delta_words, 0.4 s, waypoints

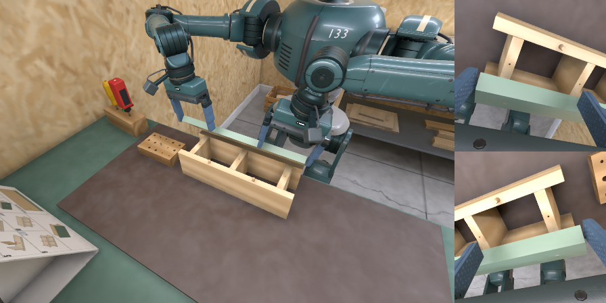R -97 364 499, 14 99 -8, -78 16 60, 110. L 131 365 375, -15 99 8, -92 -17 35, 110. Base. Camera 1429, -1 70 72, 100 2 0

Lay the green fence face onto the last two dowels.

R left 11 down 45 near 41 tipnear 5 cw 1 L left 28 down 44 near 35 tipnear 3 ccw 1 tipleft 4 B500500500
